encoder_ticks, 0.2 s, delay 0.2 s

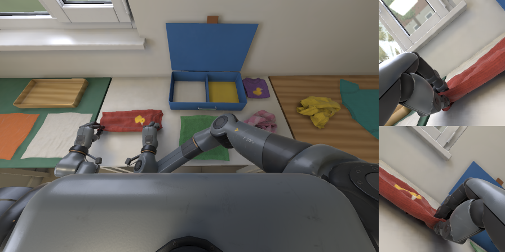R joints 56 -8 -117 76 -13 -105 127, 401 193 30, 67 0 -74, 74 1 67, 0, tips 15 38 123, 24 53 125, 6 55 125, -13 54 121. L joints -42 33 4 106 10 14 22, 401 462 30, 67 2 -75, -75 -1 -67, 0, tips 15 -39 123, 24 -53 125, 6 -56 125, -13 -54 122. Torso joints 671. Base. Head 0 63. Camera 113 0 626, 45 0 -89, 0 -100 0
2680,1957,713,2910,1903,854,3497,0,15,38,123,24,53,125,6,55,125,-13,54,121,1576,2419,2089,3254,2163,2209,2298,0,15,-39,123,24,-53,125,6,-56,125,-13,-54,122,671,0,0,2048,2047,2764

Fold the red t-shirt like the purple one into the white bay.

2649,1969,741,2912,1854,859,3463,47,17,14,124,26,79,124,6,78,125,-15,76,121,1571,2422,2092,3262,2164,2205,2302,48,17,-14,124,26,-78,125,6,-78,125,-15,-77,121,670,0,0,2048,2047,2764
